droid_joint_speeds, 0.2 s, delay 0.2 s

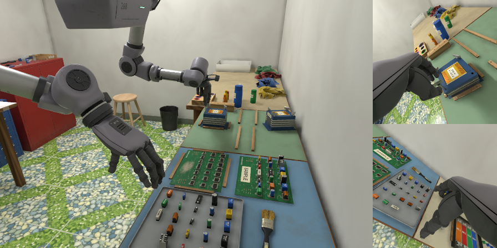R joints -66 53 136 -17 -39 66, 219 -351 1000, 0 0 -100, 100 0 0, 96, tips 15 -12 123, 26 105 124, 5 106 125, -16 106 122, -40 102 103. L joints -28 9 114 -29 -90 96, 235 416 918, 0 0 -100, 1 -100 0, 24, tips 15 -27 124, 22 -67 125, 5 -67 125, -11 -40 66, -27 -38 59. Torso joints 618. Base. Camera 456 -765 1316, -25 88 -40, 97 26 -2

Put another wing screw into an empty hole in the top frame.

[0.00, 0.00, 0.00, 0.00, 0.00, 0.00, 0.00, 0.000, 0.000, 0.000, 0.000, 0.000, 0.000, 0.000, 0.000, 0.000, 0.000, 0.000, 0.000, 0.000, 0.000, 0.000, 0.00, 0.00, 0.00, 0.00, 0.00, 0.00, 0.78, 0.000, -0.013, 0.000, 0.001, 0.013, 0.000, 0.000, 0.014, 0.004, 0.000, 0.000, 0.000, 0.000, 0.000, 0.000, 0.000, 0.000, 0.000, 0.00]
